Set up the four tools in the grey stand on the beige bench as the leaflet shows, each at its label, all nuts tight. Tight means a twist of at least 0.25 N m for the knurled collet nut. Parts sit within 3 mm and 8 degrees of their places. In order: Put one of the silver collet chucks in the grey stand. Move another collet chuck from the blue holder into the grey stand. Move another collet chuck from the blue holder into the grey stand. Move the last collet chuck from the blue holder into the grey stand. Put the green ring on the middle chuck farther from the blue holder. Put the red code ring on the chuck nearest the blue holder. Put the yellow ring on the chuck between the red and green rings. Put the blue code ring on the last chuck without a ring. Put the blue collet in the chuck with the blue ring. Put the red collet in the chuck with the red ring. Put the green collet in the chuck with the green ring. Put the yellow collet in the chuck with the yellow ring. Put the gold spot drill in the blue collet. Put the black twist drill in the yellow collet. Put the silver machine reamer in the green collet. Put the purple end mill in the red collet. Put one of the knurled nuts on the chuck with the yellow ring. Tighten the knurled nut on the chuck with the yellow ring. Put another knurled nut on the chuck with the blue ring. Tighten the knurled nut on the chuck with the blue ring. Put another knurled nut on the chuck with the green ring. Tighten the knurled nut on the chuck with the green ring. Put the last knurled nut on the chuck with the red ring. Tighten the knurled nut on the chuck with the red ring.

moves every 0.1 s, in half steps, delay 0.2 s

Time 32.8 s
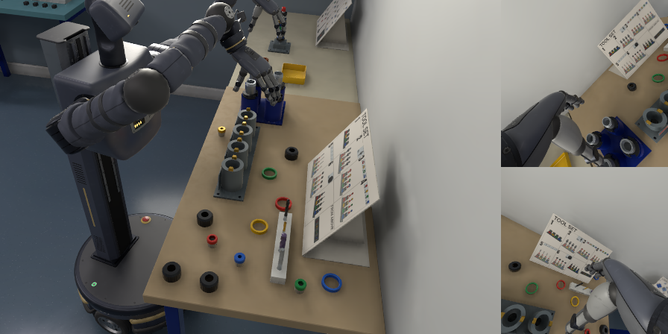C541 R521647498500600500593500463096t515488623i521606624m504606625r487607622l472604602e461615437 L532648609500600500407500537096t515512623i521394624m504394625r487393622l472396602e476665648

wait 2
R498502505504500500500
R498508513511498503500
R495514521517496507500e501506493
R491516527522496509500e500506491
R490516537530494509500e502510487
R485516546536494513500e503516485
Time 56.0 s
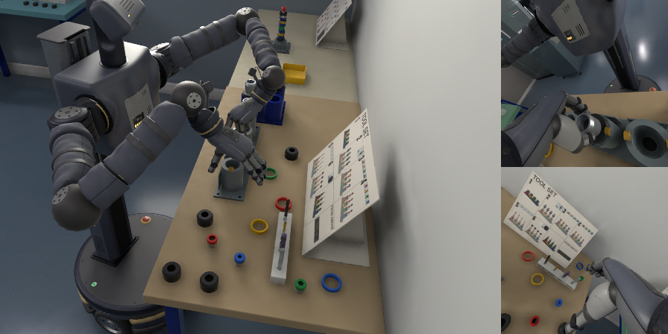C541 R509663432500600500599500488096t515488623i521606624m504606625r487607622l472604602e430655390 L511702525499600501588501548030t515476624i524431626m507430626r490458556l478458551e514638606

hold
L498490501
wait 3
L497498499t502479494i499510497m499512496
L497496499t500499500i500501500m500501500
Lt500501500i500498500m500499500
L498486501500498500500t500502500i500497500m500497500
L498468501500494500500t500502500i500496500m500496500
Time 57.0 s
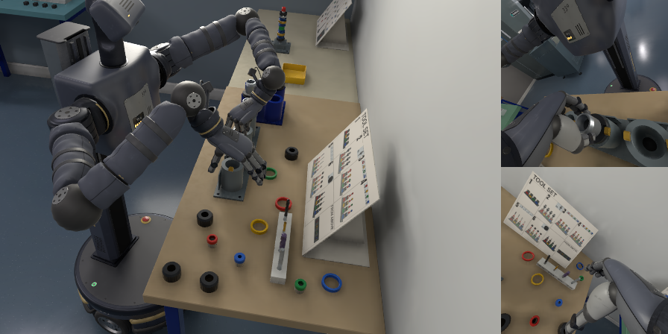C541 R509663432500600500599500488096t515488623i521606624m504606625r487607622l472604602e430655390 L511702525499600501588501548033t516478625i525430626m507429626r490458556l478458551e514638607

L499446503499488498500t500507499i500493499m500493499r500501502l500501502
L504432512499484498500t500509499i499493499r501503503l500502504
L508428523500482500500t500505500i499495500r500501506l500501503
L513444538500480500500t500501500m500499500l501502503
L520466555500476500500t500498500r500501503l501502503
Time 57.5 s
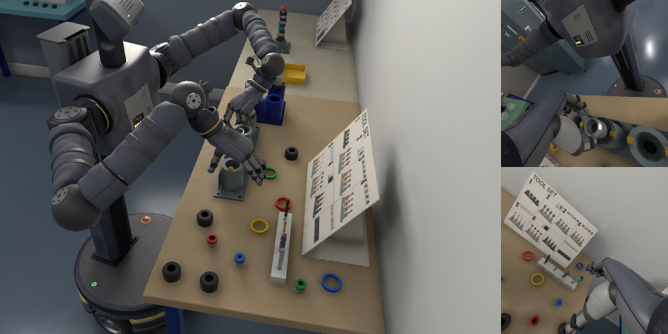C541 R509663432500600500599500488096t515488623i521606624m504606625r487607622l472604602e430655390 L511689526500600500583500556049t515486624i524422625m507422625r490460559l478460554e509634612

L527488574500472500500i500501500r500500502l501501503
L533500589502472499500r500500502
L534506595502472499500r500500502
L534506595501472502500r500500502l500500502
L536506596501474502500
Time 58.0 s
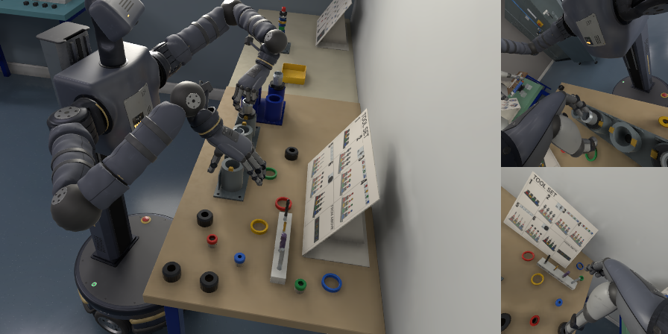C541 R509663432500600500599500488096t515488623i521606624m504606625r487607622l472604602e430655390 L518683545501600500567500575049t515485624i524422625m507421625r490460564l479461558e497641631

L536506596502474499500
L536506596502474499500
L536506596502472499500
L536506596503472501500
L536506596503474501500
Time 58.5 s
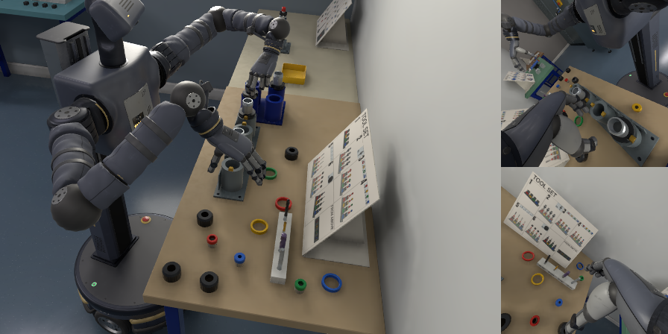C541 R509663432500600500599500488096t515488623i521606624m504606625r487607622l472604602e430655390 L528684571500600499545501589049t515485624i524422625m507421625r490460566l478461560e484654643

L536506596502474499500
L536506596502472499500
L537506598502472499500
L537506598502474499500
L536506596502474499500
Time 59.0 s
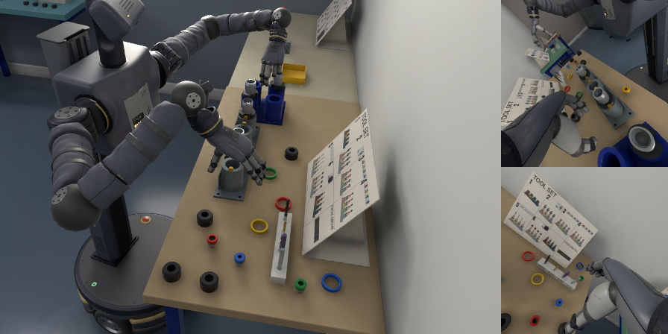C541 R509663432500600500599500488096t515488623i521606624m504606625r487607622l472604602e430655390 L538686598500600499520501598049t515485624i524422625m507421625r490460566l478461560e477664648

L536506596503472501500
L535504593503472501500
L533506584502474499500
L525518561504480498500
L515528537504486498500
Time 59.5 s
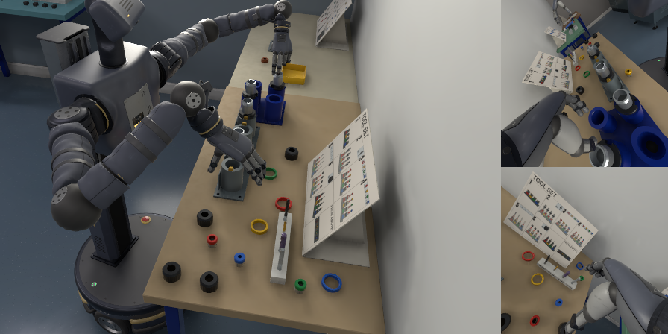C541 R509663432500600500599500488096t515488623i521606624m504606625r487607622l472604602e430655390 L547688624499600499494501600049t515485624i524422625m507421625r490460566l478461560e476665648

L507520517
L503506505502498499500
L502500499
hold
hold
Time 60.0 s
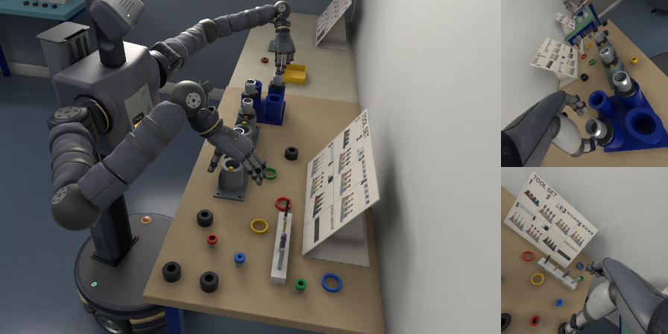C541 R509663432500600500599500488096t515488623i521606624m504606625r487607622l472604602e430655390 L550693631500600500485500599049t515485624i524422625m507421625r490460566l478461560e476666648

hold
hold
L502500499
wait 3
L498516501
L498534501
